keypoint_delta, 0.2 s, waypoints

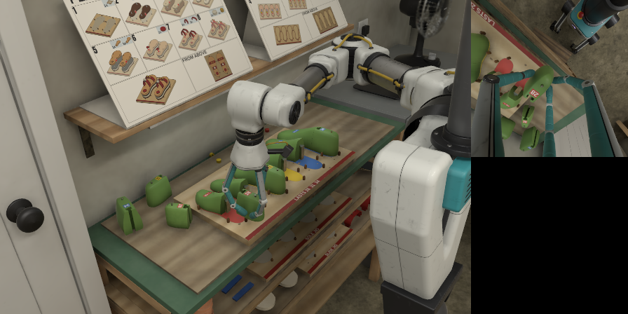R 3 672 837, -2 100 4, -50 2 -87, 30, tips 0 -42 199, 7 6 198, -11 6 198. Base. Camera 785, -3 53 85, 100 5 0

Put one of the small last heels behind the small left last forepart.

R490500517492500487507500514t500521497i495484495m502488498 B500500500
